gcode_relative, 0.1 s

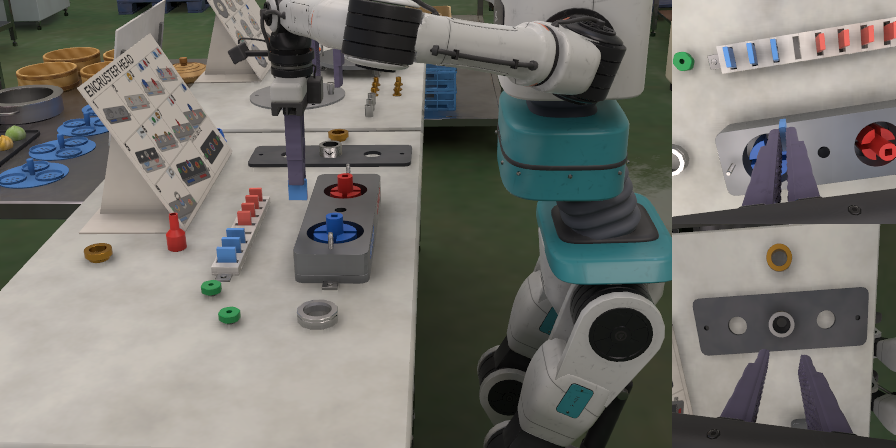R 461 -300 173, 0 0 -100, -98 22 0, 35. L 464 133 133, 2 0 -100, -1 -100 0, 7. Base. Camera 249 1441 633, 11 -91 -41, -99 -10 -4

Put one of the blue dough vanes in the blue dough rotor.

T2 G91 G1 X-23.0 Y8.4 Z-1.0 A0.0 B0.0 C0.0 S0.1
